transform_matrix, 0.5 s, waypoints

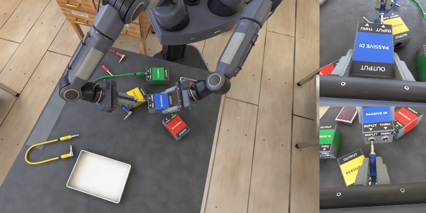R 424 -469 91, 21 76 -62, 97 -26 0, 11. L 474 -345 80, -21 -77 -60, -97 26 0, 65. Camera 726 -466 766, -33 13 -93, 35 94 1
right matrix: 0.157 0.966 0.207 0.424 0.595 -0.260 0.761 -0.469 0.789 0.003 -0.615 0.091; gripper: 0.011
left matrix: -0.155 -0.966 -0.209 0.474 -0.581 0.260 -0.772 -0.345 0.799 0.001 -0.601 0.080; gripper: 0.065

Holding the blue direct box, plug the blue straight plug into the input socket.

right matrix: 0.152 0.968 0.200 0.430 0.597 -0.252 0.762 -0.448 0.788 0.004 -0.616 0.087; gripper: 0.000
left matrix: -0.155 -0.966 -0.209 0.474 -0.578 0.260 -0.773 -0.345 0.801 0.001 -0.598 0.081; gripper: 0.055
